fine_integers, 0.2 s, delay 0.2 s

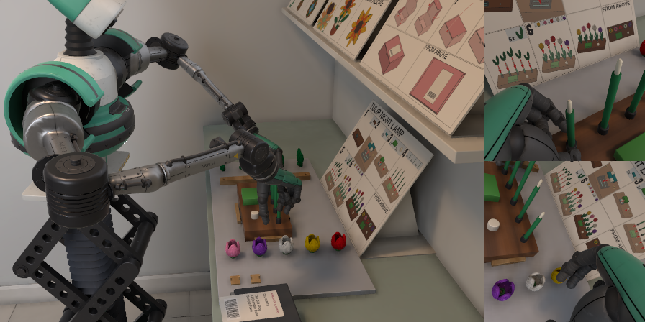R 472 -188 155, 0 0 -100, 62 79 0, 47, tips 15 16 125, 24 77 125, 6 78 126, -10 40 66, -21 39 59. L 459 172 69, -1 -54 -84, -100 5 -2, 12, tips 15 -28 125, 16 -65 125, 6 -44 67, -10 -41 60, -22 -40 54. Base. Camera 456 -1187 723, -5 91 -40, 100 4 -2
47209,-18781,15505,-10208,-29685,58,4712,1528,1569,12462,2420,7743,12545,609,7820,12557,-968,4024,6622,-2106,3892,5931,45920,17152,6927,18486,-19490,5606,1160,1500,-2758,12467,1572,-6485,12510,644,-4352,6746,-959,-4082,5983,-2170,-4012,5436,0,0,0

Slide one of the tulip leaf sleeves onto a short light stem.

47196,-18777,15511,-10208,-29687,56,4720,1597,1528,12452,2441,7704,12538,604,7883,12550,-974,4026,6600,-2100,3962,5849,45878,17450,7390,18488,-19486,5601,1299,1513,-2699,12466,1488,-6634,12504,646,-4337,7190,-956,-4101,6430,-2129,-3944,5836,2,1,1
